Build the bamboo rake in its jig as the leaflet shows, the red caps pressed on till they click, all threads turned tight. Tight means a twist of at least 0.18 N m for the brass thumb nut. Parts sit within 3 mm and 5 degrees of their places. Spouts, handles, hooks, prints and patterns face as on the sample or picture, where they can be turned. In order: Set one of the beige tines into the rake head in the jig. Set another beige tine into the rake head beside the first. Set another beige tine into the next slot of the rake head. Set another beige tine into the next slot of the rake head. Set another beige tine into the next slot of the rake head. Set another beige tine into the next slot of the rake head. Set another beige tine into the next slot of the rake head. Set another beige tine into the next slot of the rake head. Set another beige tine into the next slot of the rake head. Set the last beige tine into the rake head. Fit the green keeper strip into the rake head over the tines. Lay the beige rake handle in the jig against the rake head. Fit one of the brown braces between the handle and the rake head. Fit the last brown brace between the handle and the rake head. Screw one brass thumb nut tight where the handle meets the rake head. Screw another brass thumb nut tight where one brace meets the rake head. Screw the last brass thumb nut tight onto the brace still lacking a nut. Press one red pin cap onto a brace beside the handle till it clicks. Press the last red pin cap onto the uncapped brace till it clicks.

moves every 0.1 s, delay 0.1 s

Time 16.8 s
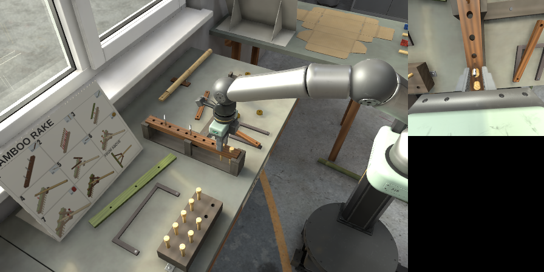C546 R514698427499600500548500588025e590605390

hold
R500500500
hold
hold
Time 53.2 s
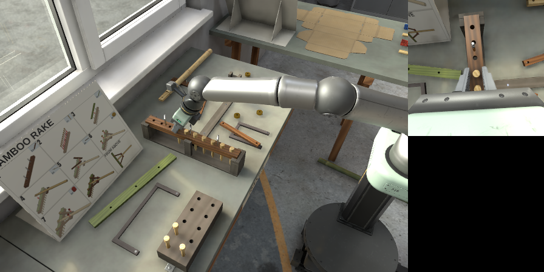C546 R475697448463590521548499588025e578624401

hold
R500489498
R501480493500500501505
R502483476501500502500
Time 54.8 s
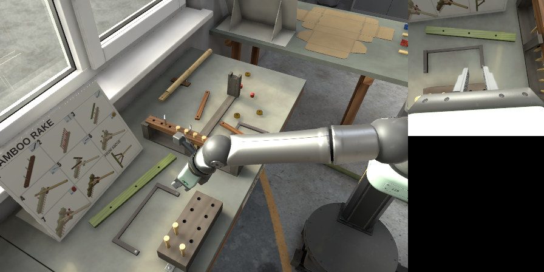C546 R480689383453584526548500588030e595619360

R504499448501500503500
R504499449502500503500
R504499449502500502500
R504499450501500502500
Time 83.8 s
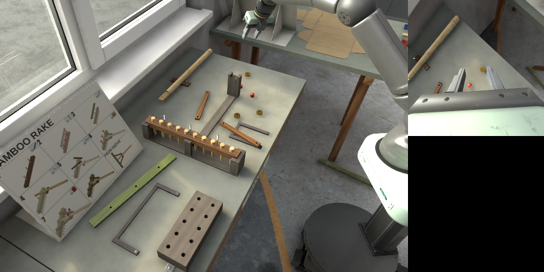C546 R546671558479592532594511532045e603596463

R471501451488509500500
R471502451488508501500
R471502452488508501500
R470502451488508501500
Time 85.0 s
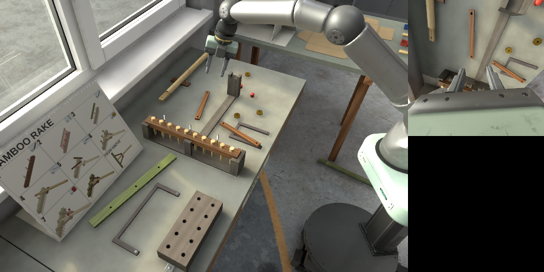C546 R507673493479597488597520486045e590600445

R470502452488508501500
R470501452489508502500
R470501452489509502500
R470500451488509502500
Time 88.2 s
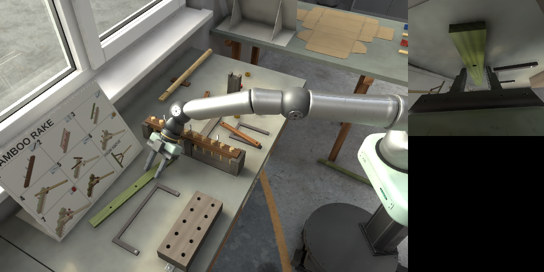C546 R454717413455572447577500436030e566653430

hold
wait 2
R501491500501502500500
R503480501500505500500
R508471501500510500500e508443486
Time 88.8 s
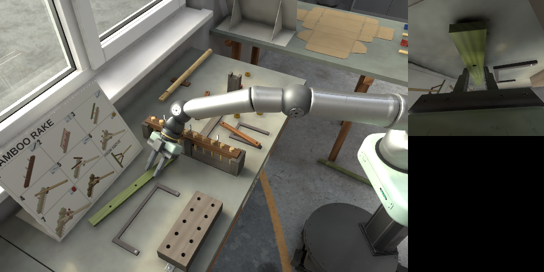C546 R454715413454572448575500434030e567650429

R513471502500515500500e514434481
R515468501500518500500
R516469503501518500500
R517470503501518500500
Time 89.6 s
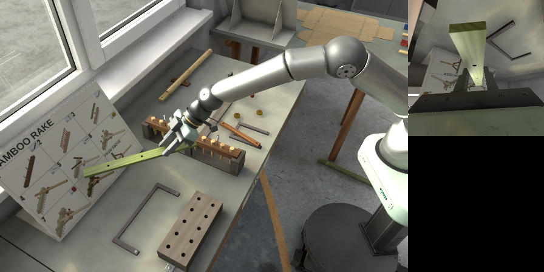C546 R467688416434572478533500405030e582604414

R522481509500518500500
R525487511500518500500
R528492513500519500500
R530496516500519500500
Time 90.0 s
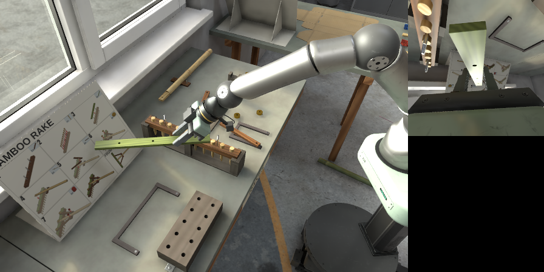C546 R478681420431572497505500400030e593593406

R532498517500518500500
R533500518500518500500
R532501518500518500500
R531502516501518499500
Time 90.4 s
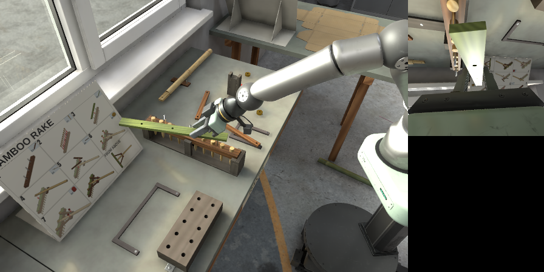C546 R492679427432572516476499403030e602586397

R528503515501517499500
R518506509501513500500
R508509506500509500500
R502506502500505500500
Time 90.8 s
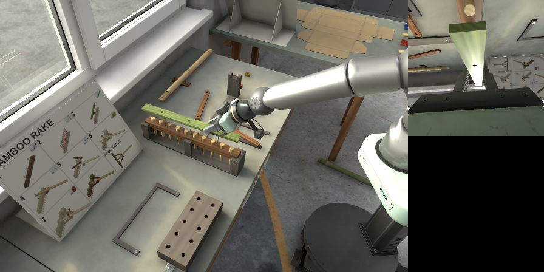C546 R502681433437572530457500410030e606589381

hold
hold
hold
R500504500
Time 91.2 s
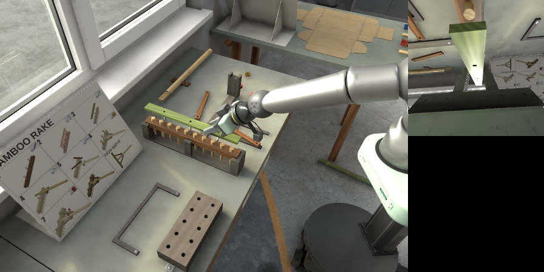C546 R502682433439572533453500412030e606592377

R499508500501500500500
R499509500
R500509500
R501512500
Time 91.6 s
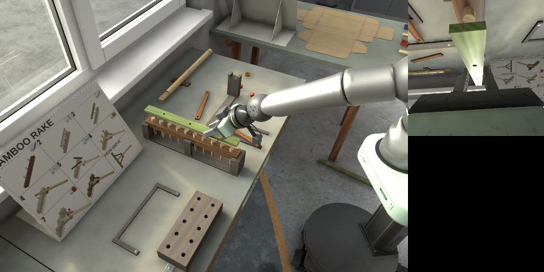C546 R502685433439572534452501412030e604593377

R500514500
R500514500
R500513500
R500508500
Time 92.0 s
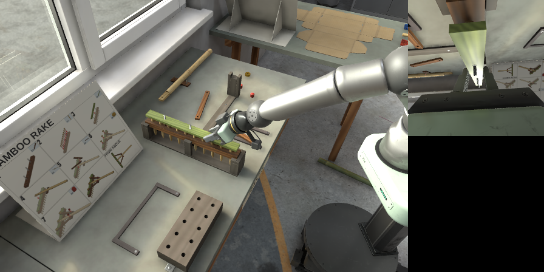C546 R502692433439572534453501412030e602592383

hold
hold
R500501500500499500510
hold
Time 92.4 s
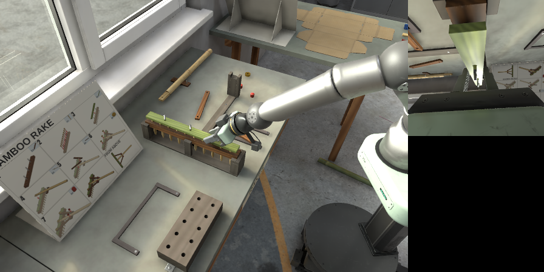C546 R502693433439572533453501412035e601591386

hold
hold
hold
hold
hold
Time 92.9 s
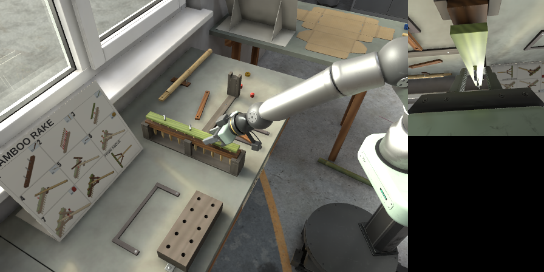C546 R502693433438572533453500412040e601590388

R500490499499497498500
R500481500499492496496
R499482505500484492500
R497488516501476488500
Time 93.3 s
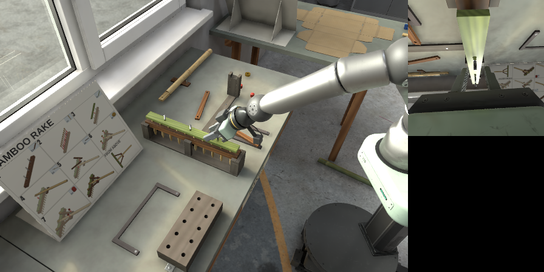C546 R502688433439575527462502408036e603589387

R495498524503472486500
R494505531505472485500
R494510534506472485500
R495510536506472485500
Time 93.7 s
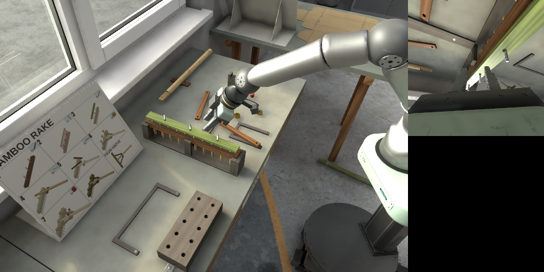C546 R500688445450586508503512401036e598588402

R495510537506472486500
R495510536506472486500
R495510536506472485500
R495510537506473485500
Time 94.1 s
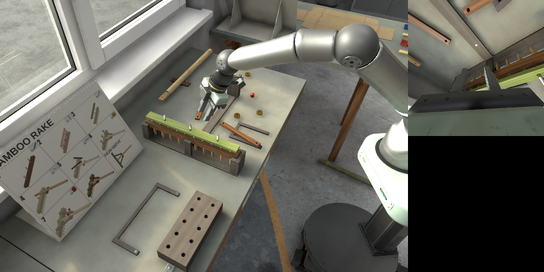C546 R498692461469595499548515413036e587597416

R495510537507472486500
R495509538507472487500
R494509539508472489500
R493509541510472491500
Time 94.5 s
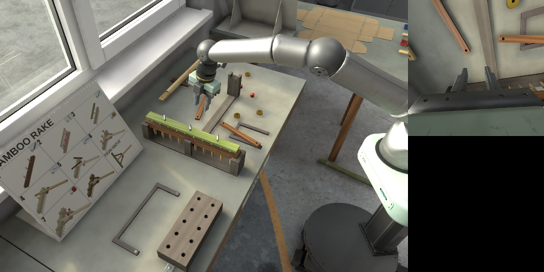C546 R496696475489599500579509439036e577614430

R492508541513471495500
R490508542514471499500
R489507542515472502500
R488508541515472504500
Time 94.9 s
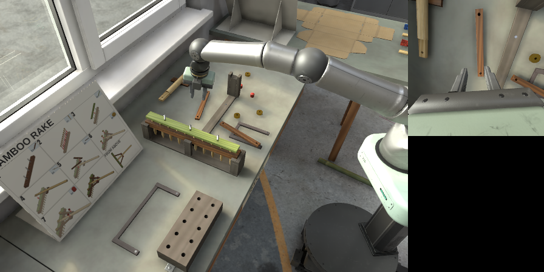C546 R492700496493598517599509486036e573627441

R488507539515472505500
R488507539515472506500
R488506539516472506500
R488506538516472506500
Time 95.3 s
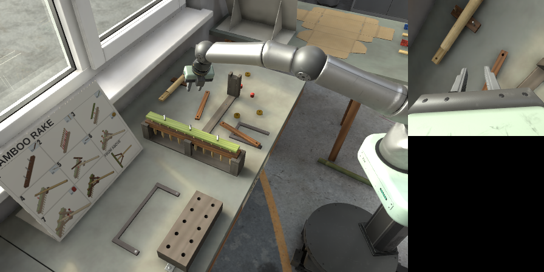C546 R487703514476591533594514531036e574629445

R488506538515472506500
R487506538515472506500
R487506536515472506500
R488506533514474505500
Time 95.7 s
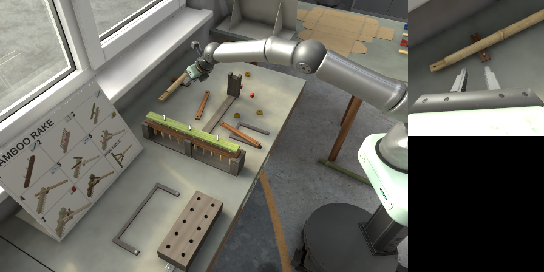C546 R482706531454580537571508570036e578630456

R491503526511480505500
R494502518507486504500
R496500509504492502500
hold
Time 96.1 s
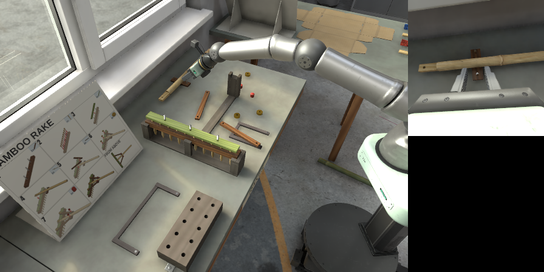C546 R479708541440572534549500587036e584637470

R499499499
hold
R500502500
R500510500
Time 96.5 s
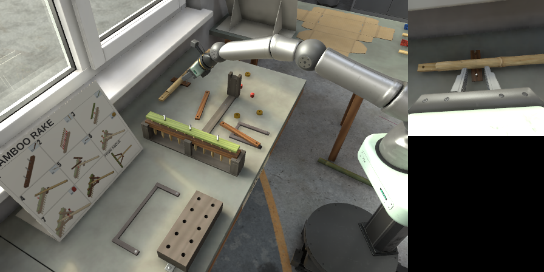C546 R479708541439572534548499588036e584638471

R500518500
R500521500
R500517500
R500510500
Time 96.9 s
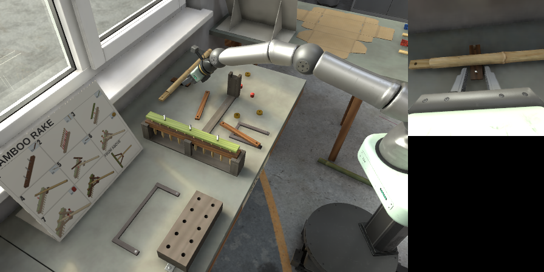C546 R478715541439572534548500588036e584642472

R500503500
hold
R500500500500500500464
R500500500
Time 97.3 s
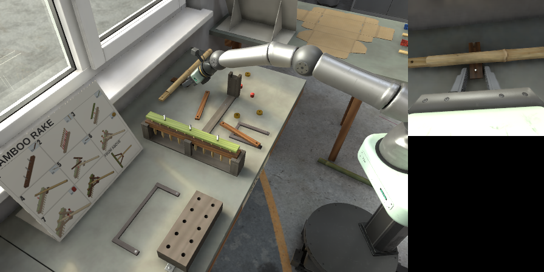C546 R479717541439572534548500588031e584644472

hold
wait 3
R500488499
R502476497
R507469485
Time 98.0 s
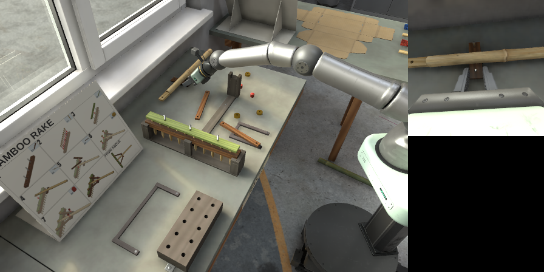C546 R479715541439572534548500588028e584642472

R514471470
R518474459
R520480455
R521484454
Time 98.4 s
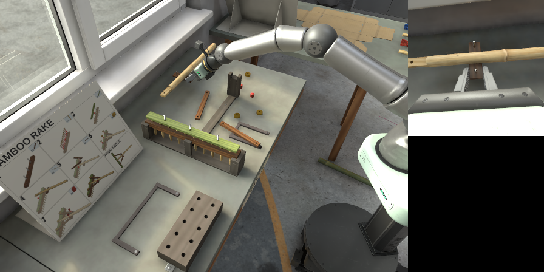C546 R483704532439572534548500588028e587620465

R521484454
R521484454500499500500
R521484454
R521483454
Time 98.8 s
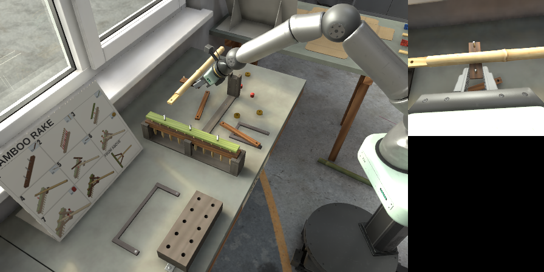C546 R493695509439571533548500588028e593601453

R520483454
R521483455
R521483455
R520484455
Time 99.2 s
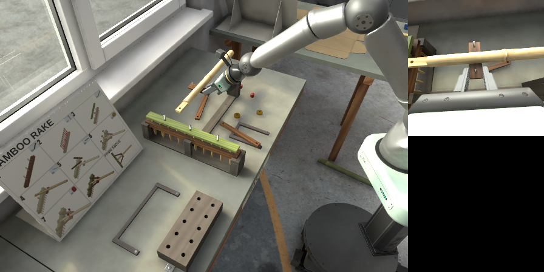C546 R502688489438571533547500588028e600587438

R518486459
R513495470
R508503481501499500500
R503505491
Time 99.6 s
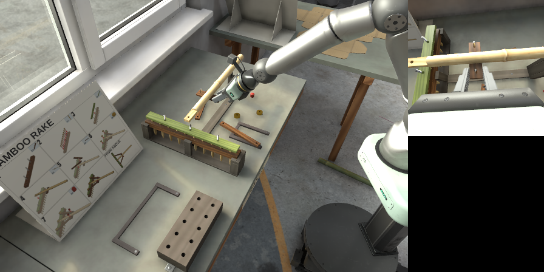C546 R510682472438571533548500588028e607580423

hold
hold
hold
R500504501
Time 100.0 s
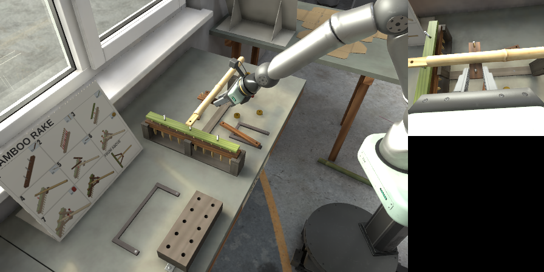C546 R511684469438571533547500588028e607580422

R500509501500500499500
R500512501
R499512500
R500512500
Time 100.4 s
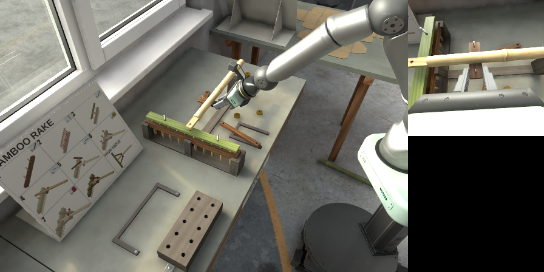C546 R511688470439572533547499588028e605581423

R500512500
R500508500
hold
hold
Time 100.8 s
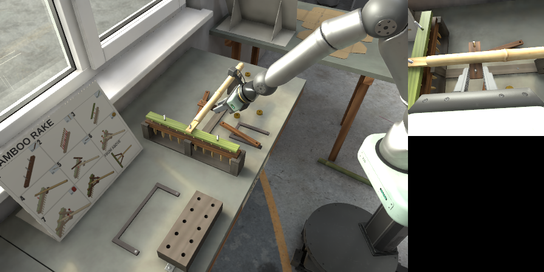C546 R511692469439572533547500588028e602583424

hold
R500500500500500500510
R500500500500500500506
hold
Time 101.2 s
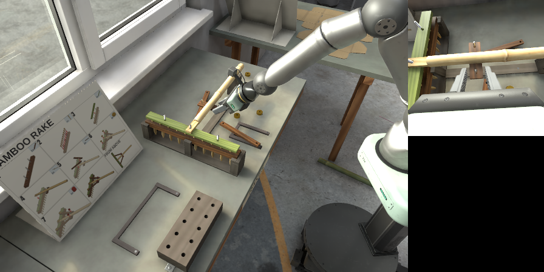C546 R511692470439572533547500588038e602583425

hold
hold
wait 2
R500492500499501499500
R502486499498502498500
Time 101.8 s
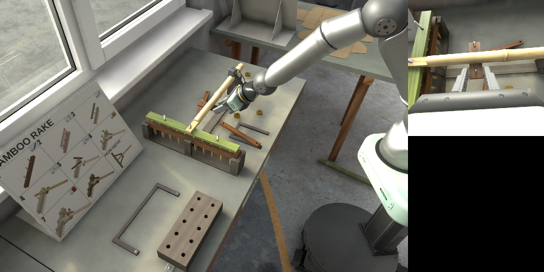C546 R511692470439572533547500588034e602583425

R509492496494503496500
R518504494491505493500
R524513492489506491500
R527519488488507491500e501499497
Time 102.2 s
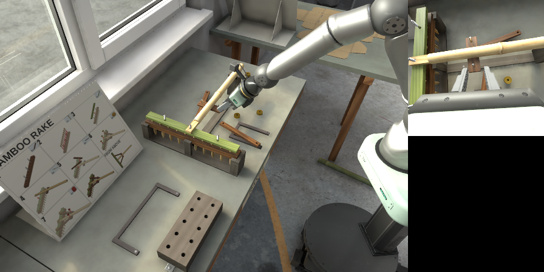C546 R516690468447580528552505585034e605581422

R528521490488507491500
R526522489488506491500
R522523491488506491500
R516523494489505492500
